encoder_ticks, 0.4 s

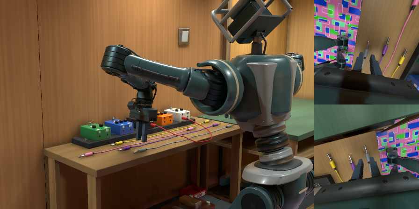R joints 116 75 -124 116 -93 82 -50, 387 -377 59, 1 -10 -100, -100 1 -1, 20. L joints 115 46 -125 119 -85 74 -23, 390 213 58, 0 11 -99, 100 -1 0, 20. Torso joints 365. Base. Camera -709 1243 465, 69 -70 -18, -71 -70 1
3368,2901,634,3363,992,2981,1474,20,3354,2569,631,3405,1084,2885,1785,20,365,0,0,2048

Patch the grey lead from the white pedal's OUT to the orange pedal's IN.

3288,2890,649,3359,950,2937,1496,20,3299,2559,619,3399,1029,2852,1809,20,365,0,0,2048
